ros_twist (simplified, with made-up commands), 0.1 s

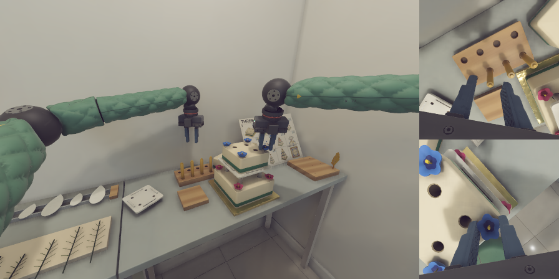R 731 -168 228, 17 0 -98, -1 -100 0, 27. L 855 146 201, 0 0 -100, -19 -98 0, 34. Base. Head 4 20. Camera 156 7 467, 93 7 -35, 8 -100 0

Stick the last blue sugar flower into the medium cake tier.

right_twist: {linear: {x: 0.000, y: 0.004, z: -0.014}, angular: {x: 0.00, y: 0.00, z: 0.00}}
right_gripper: {position: 0.024}
left_twist: {linear: {x: 0.000, y: 0.000, z: 0.000}, angular: {x: 0.00, y: 0.00, z: 0.00}}
left_gripper: {position: 0.034}
cmd_vel: {linear: {x: 0.000, y: 0.000}, angular: {z: 0.00}}
head: {pan: 0.00, tilt: 0.00}
